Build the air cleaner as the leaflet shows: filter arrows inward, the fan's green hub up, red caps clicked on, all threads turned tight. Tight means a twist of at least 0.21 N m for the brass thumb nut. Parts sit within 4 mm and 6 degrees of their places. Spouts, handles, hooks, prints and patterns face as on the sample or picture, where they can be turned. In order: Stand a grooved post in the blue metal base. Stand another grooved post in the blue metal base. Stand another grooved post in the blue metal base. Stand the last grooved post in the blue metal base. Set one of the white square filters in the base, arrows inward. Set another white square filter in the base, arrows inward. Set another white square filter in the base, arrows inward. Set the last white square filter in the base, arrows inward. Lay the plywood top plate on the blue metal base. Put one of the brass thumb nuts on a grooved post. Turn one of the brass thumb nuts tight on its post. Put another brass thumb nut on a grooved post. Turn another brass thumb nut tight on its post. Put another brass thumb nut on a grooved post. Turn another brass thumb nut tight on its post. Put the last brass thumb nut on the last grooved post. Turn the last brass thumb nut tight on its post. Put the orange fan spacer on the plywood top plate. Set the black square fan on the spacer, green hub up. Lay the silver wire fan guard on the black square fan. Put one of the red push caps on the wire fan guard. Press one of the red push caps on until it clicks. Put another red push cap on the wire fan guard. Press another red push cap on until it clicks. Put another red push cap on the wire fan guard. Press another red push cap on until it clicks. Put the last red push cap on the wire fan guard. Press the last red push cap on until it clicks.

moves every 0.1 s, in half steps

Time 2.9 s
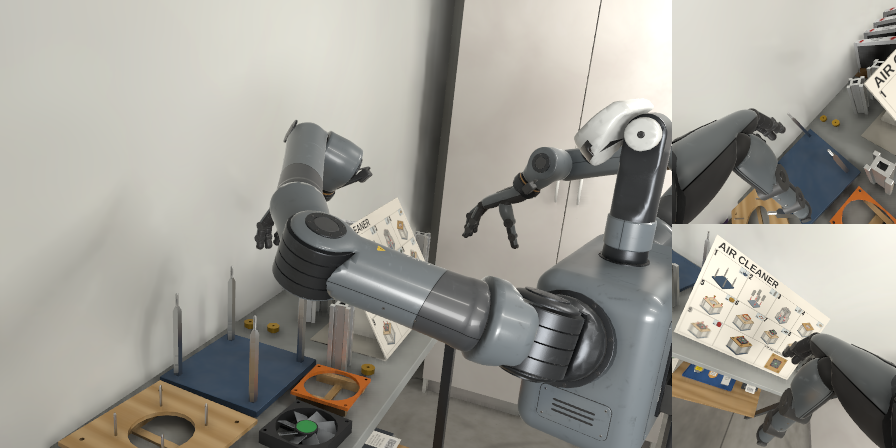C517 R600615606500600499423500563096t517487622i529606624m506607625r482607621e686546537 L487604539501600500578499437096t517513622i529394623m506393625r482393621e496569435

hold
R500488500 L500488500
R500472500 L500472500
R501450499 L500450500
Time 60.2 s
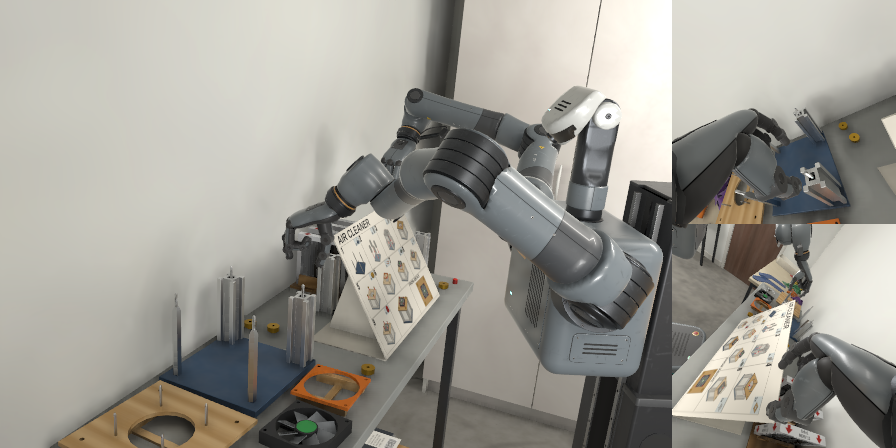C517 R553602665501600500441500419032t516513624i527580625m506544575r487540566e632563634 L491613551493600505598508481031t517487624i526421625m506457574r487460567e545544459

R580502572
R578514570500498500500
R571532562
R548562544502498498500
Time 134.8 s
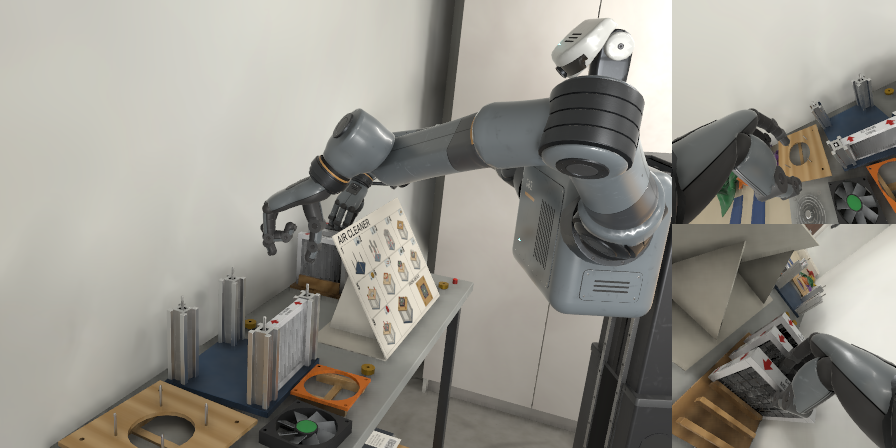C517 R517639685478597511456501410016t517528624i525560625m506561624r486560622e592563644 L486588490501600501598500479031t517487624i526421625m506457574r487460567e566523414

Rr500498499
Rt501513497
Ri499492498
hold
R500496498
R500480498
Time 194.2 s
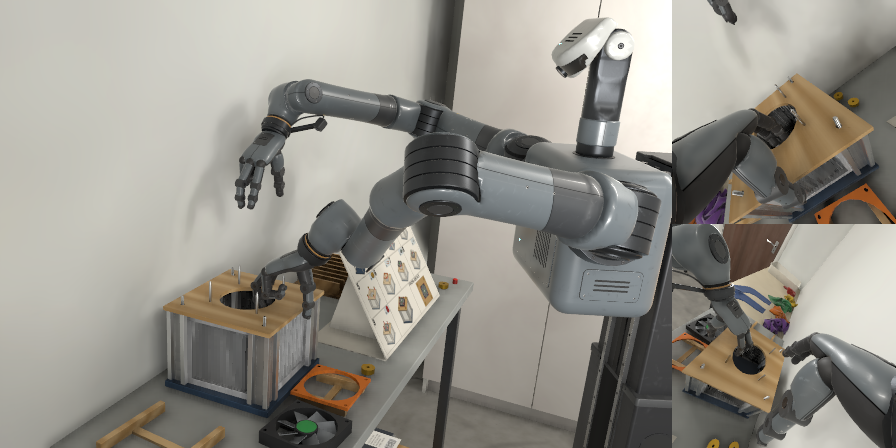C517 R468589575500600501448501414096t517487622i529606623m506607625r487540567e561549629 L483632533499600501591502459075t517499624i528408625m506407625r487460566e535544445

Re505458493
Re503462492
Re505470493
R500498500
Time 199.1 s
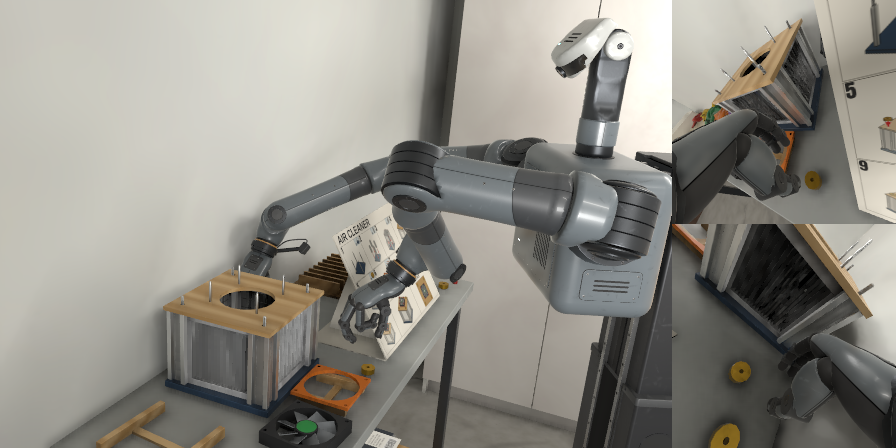C517 R461665597493599511456507410043t517517624i526577625m506577624r487540567e551576620 L525654549500600499595500530044t517483623i526423624m506423624r487460567e533553482

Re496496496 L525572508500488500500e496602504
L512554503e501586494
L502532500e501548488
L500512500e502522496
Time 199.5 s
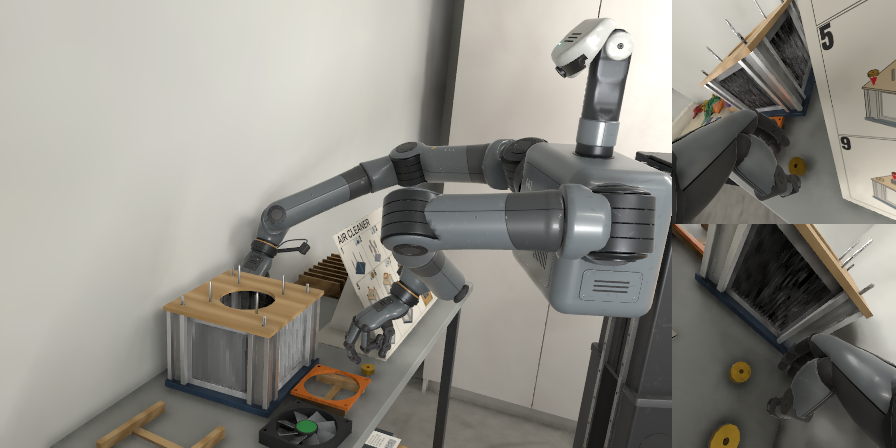C517 R461665597493599511456507410043t517517624i526577625m506577624r487540567e551575619 L528665549500600499594500533044t517483623i526423624m506423624r487460567e533571482

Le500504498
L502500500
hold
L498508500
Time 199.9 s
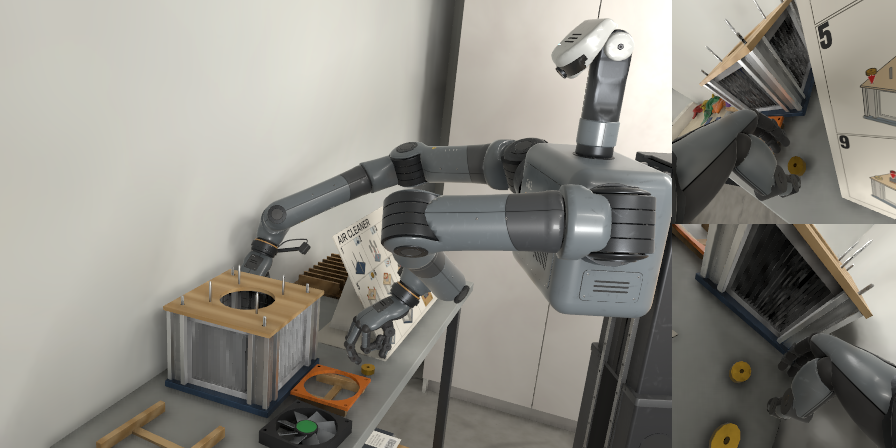C517 R461665597493599511456507410043t517517624i526577625m506577624r487540567e551575620 L528665550500600499594500533044t517483623i526423624m506423624r487460567e533571482

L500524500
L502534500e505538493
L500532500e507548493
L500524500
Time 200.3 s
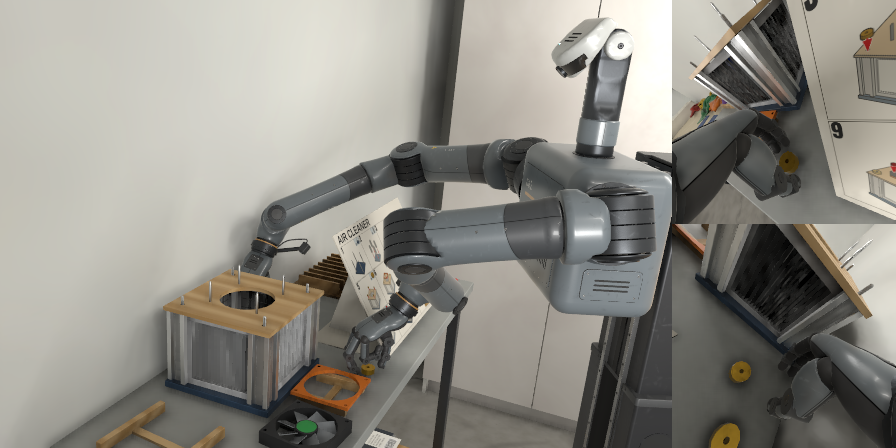C517 R461665597493599511456507410043t517517624i526577625m506577624r487540567e551575619 L528671550500600499594500533044t517483623i526423624m506423624r487460567e534578481

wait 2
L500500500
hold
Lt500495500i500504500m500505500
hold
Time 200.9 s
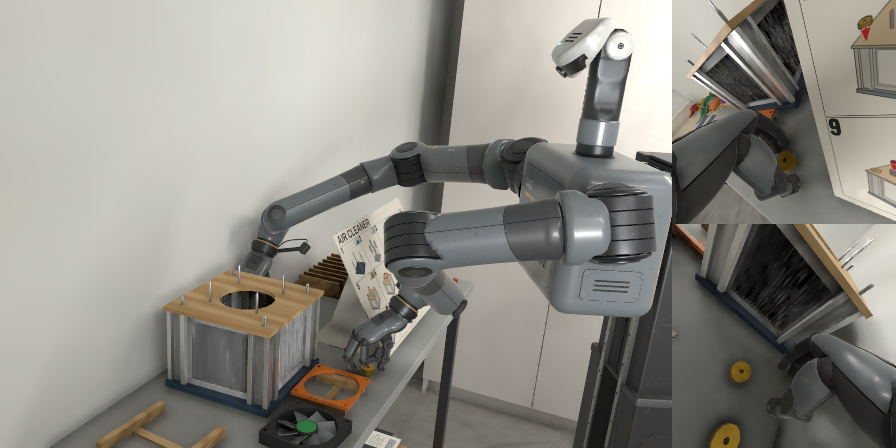C517 R461665597493599511456507410043t517517624i526577625m506577624r487540567e551575619 L528672550500600499594500533043t517483623i526424624m506424624r487460567e535579482

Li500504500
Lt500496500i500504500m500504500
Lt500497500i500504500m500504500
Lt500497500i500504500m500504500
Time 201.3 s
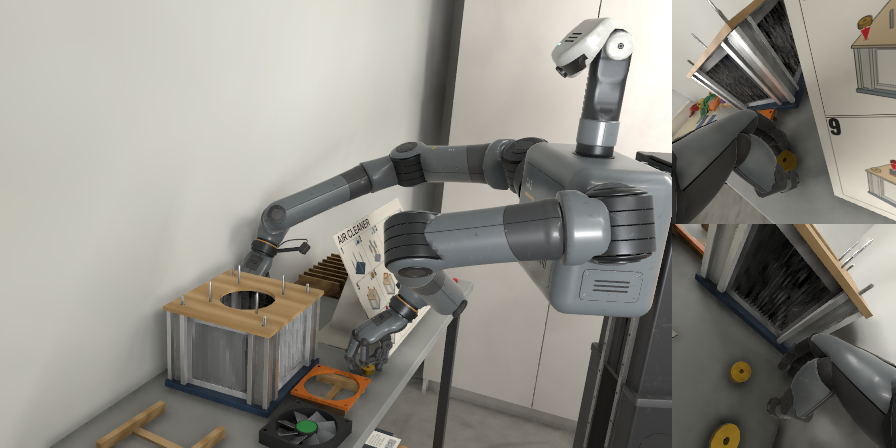C517 R461665597493599511456507410043t517517624i526577625m506577624r487540567e551575619 L528672550500600499594500533033t517478623i526428624m506429624r487460567e534579482

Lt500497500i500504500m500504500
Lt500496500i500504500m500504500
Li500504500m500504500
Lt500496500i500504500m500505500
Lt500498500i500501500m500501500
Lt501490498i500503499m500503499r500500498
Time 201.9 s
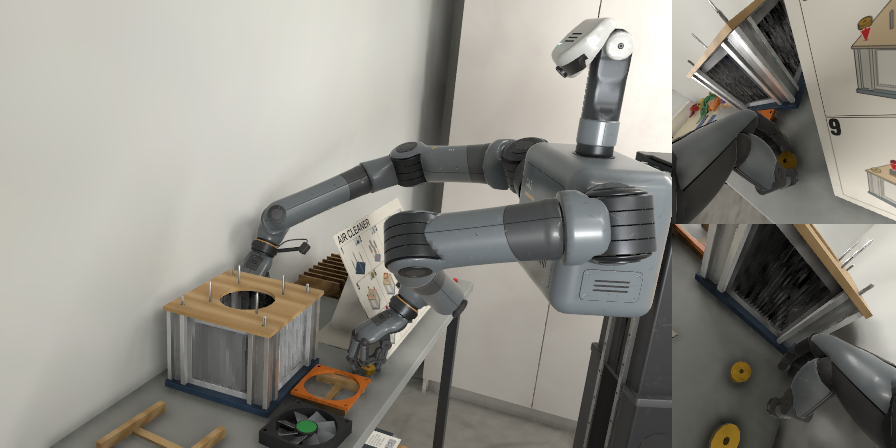C517 R461665597493599511456507410043t517517624i526577625m506577624r487540567e551575619 L528672550500600499594500533024t517475624i525434625m506435625r487460567e534579482

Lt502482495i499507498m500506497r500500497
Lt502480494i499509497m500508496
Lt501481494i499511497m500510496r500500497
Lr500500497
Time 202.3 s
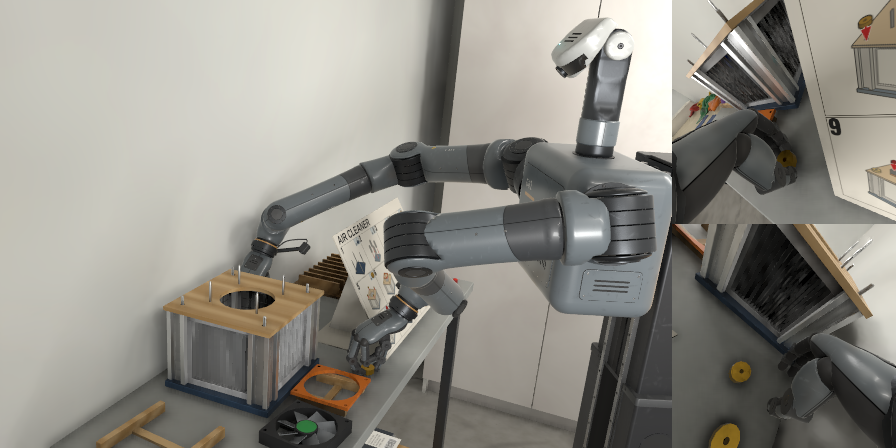C517 R461665597493599511456507410043t517517624i526577625m506577624r487540567e551575619 L528672550500600499594500533021t517472623i525434624m506436624r487460563e534579482

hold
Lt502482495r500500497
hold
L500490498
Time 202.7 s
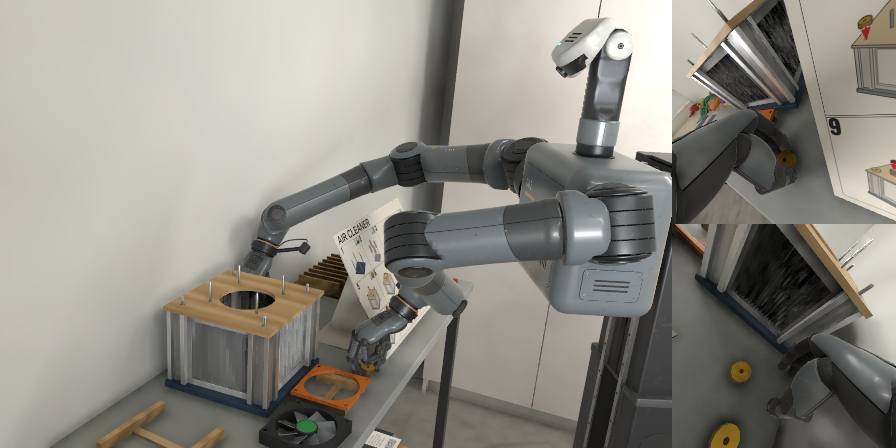C517 R461665597493599511456507410043t517517624i526577625m506577624r487540567e551575619 L528672550500600499594500533021t516472623i525434624m506436624r487460560e535579482

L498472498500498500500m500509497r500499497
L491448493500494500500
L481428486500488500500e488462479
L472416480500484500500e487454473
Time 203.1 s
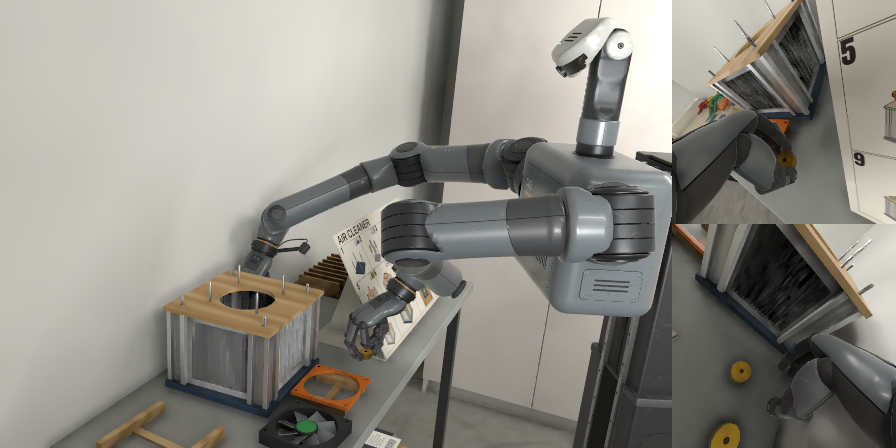C517 R461665597493599511456507410043t517517624i526577625m506577624r487540567e551575619 L525660548500600500592500539021t516472623i525434624m506436624r487459557e533574478

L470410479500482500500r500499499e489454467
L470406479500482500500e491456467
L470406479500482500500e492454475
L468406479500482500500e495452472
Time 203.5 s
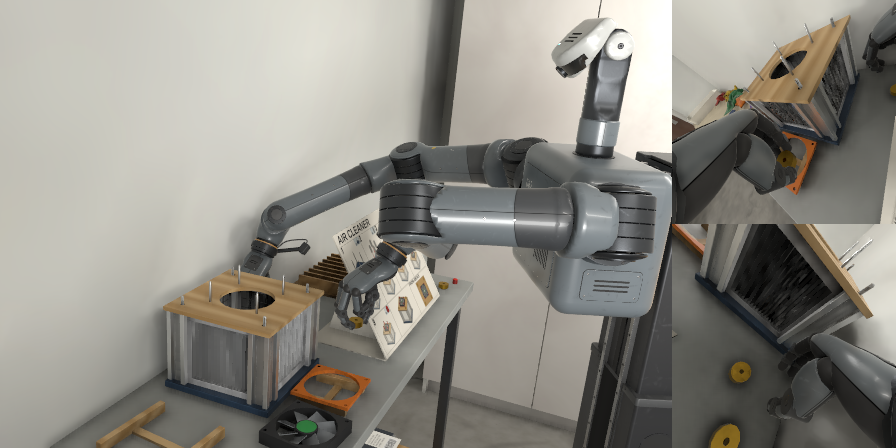C517 R461665597493599511456507410043t517517624i526577625m506577624r487540567e551575619 L518639543500600500586500551021t516472623i525434624m506436624r487458557e531564471

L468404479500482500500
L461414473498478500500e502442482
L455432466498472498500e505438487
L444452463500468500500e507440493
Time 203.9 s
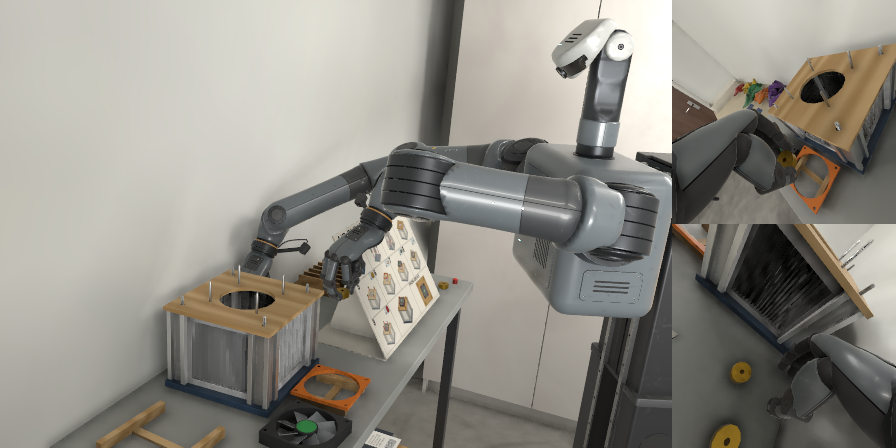C517 R461665597493599511456507410043t517517624i526577625m506577624r487540567e551576620 L511624537500600500577500564021t516472623i525434624m506436624r487458557e531552466

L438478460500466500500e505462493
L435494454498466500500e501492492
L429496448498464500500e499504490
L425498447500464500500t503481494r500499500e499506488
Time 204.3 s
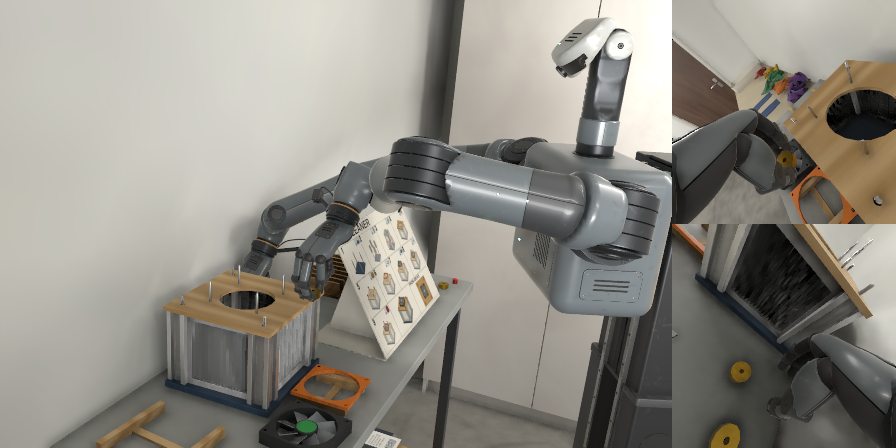C517 R461665597493599511456507410043t517517624i526577625m506577624r487540567e551575619 L494620526501600499554500584021t516472623i525434624m506436624r487458557e531548464

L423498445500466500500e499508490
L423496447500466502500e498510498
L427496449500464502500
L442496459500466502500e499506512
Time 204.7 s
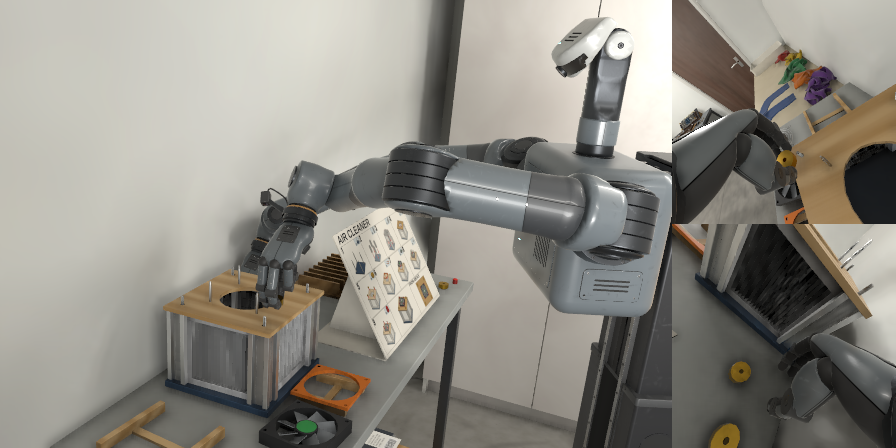C517 R461665597493599511456507410043t517517624i526577625m506577624r487540567e551575619 L478620515501600500530500595021t517472623i525434625m506436624r486457557e531550463

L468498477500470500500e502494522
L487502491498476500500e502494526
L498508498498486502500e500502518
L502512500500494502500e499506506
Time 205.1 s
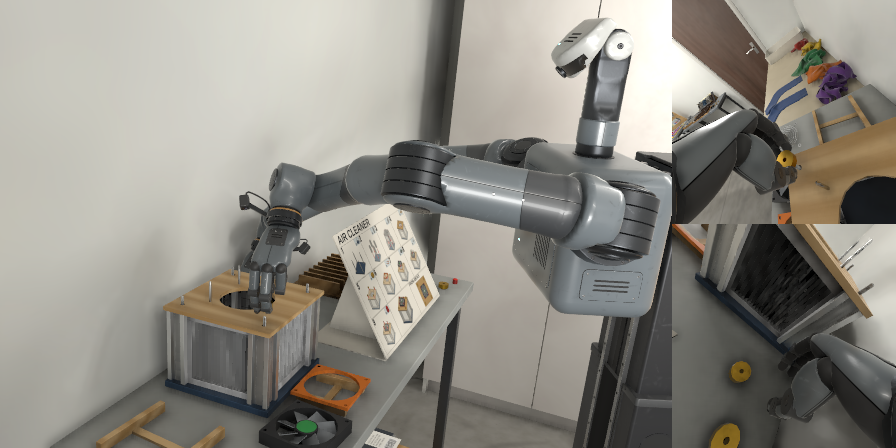C517 R461665597493599511456507410043t517517624i526577625m506577624r487540567e551575620 L475621513500600499516501599021t517472623i525434625m506436624r486457557e531550468

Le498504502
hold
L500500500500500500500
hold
